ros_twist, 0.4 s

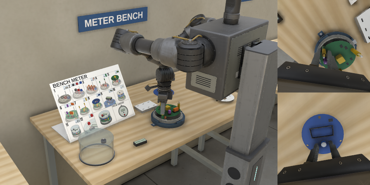R 561 -246 22, 0 0 -100, -49 -87 0, 34. L 337 56 82, 0 -1 -100, 51 -86 1, 22. Base. Camera -556 1222 893, 61 -66 -43, -73 -68 1

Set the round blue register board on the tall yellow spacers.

right_twist: {linear: {x: 0.001, y: -0.001, z: -0.013}, angular: {x: 0.00, y: 0.00, z: 0.00}}
right_gripper: {position: 0.034}
left_twist: {linear: {x: 0.000, y: 0.000, z: 0.000}, angular: {x: 0.00, y: 0.00, z: 0.00}}
left_gripper: {position: 0.022}
cmd_vel: {linear: {x: 0.000, y: 0.000}, angular: {z: 0.000}}
